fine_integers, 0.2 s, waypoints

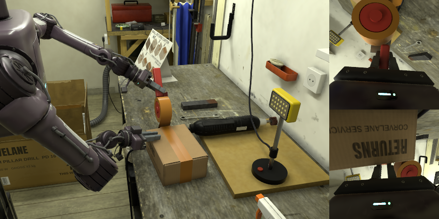R 498 112 116, 97 15 -21, -16 99 0, 15. L 581 281 227, 77 -39 -51, 3 82 -58, 22. Base. Camera 191 -799 765, 31 82 -48, 94 -34 1
49762,11240,11609,-1384,17800,1127,1500,58053,28147,22747,-2944,21737,-7077,2196,0,0,0

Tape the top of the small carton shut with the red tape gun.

49623,10968,10212,-1519,18221,986,1500,58017,27824,22789,-3069,21664,-7529,68,49,-14,-1
